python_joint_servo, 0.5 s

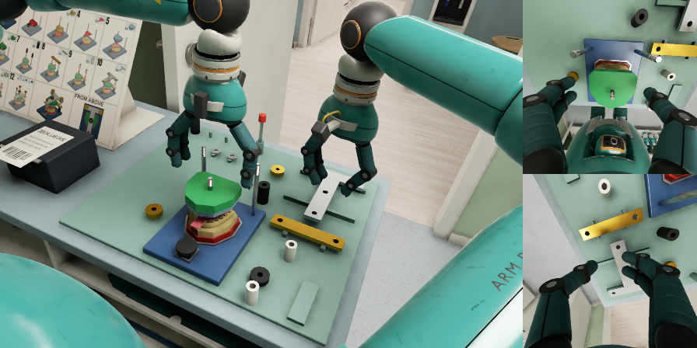R joints 139 66 -91 93 115 -93 -18, 520 -161 109, -1 -1 -100, 27 96 -1, 34, tips 0 -26 145, 12 25 147, -12 25 147. L joints 147 48 -85 99 -57 91 -9, 421 7 135, -1 2 -100, 0 -100 -2, 98, tips 0 58 145, 12 -57 147, -12 -57 147. Torso joints 372. Base. Camera 24 -224 467, 75 29 -60, 41 -91 8
right.servo_j([2.433, 1.144, -1.592, 1.630, 2.014, -1.617, -0.321])
right.gripper.move(0.034)
right.move_thumb(0.000, -0.026, 0.145)
right.move_index(0.012, 0.025, 0.147)
right.move_middle(-0.012, 0.025, 0.147)
left.servo_j([2.562, 0.840, -1.490, 1.731, -1.002, 1.584, -0.155])
left.gripper.move(0.098)
left.move_thumb(0.000, 0.058, 0.145)
left.move_index(0.012, -0.057, 0.147)
left.move_middle(-0.012, -0.057, 0.147)
torso.move(0.372)
base.move(0.000, 0.000, 0.000)

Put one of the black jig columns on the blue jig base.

right.servo_j([2.428, 1.056, -1.575, 1.597, 2.018, -1.597, -0.265])
right.move_thumb(0.000, -0.026, 0.146)
left.servo_j([2.494, 0.922, -1.541, 1.547, -1.081, 1.652, -0.429])
left.gripper.move(0.099)
left.move_thumb(0.000, 0.059, 0.145)
